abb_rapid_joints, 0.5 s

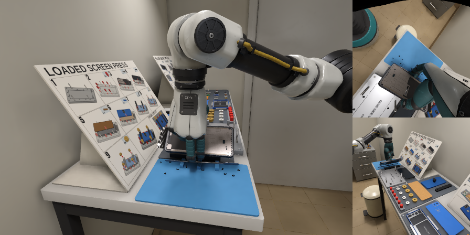R joints 56 35 58 18 -112 -64, 475 -564 57, -46 -47 -76, 57 50 -65, 70, tips 16 5 124, 24 89 125, 7 90 125, -10 43 56, -22 41 51. Torso joints 273. Base. Camera 731 -255 240, -51 -80 -31, -83 55 -6
MoveAbsJ [55.6,34.6,58.3,18.3,-111.9,-63.9], vmax, fine, tool0;
g_MoveTo 69.9;
Set_thumb [15.6,4.7,124.4];
Set_index [23.5,89.5,125.4];
Set_middle [6.6,89.7,125.1];
Set_ring [-10.3,42.8,56.2];
Set_little [-21.9,41.5,51.0];
Set_torso [273.0];
Set_base [0.0,0.0,0.0];

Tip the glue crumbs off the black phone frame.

MoveAbsJ [47.3,42.2,70.3,48.5,-104.3,-53.0], vmax, fine, tool0;
g_MoveTo 55.5;
Set_thumb [15.6,22.7,123.4];
Set_index [22.8,79.8,125.5];
Set_middle [6.4,81.3,124.8];
Set_ring [-10.6,42.3,55.9];
Set_little [-21.4,41.5,50.9];
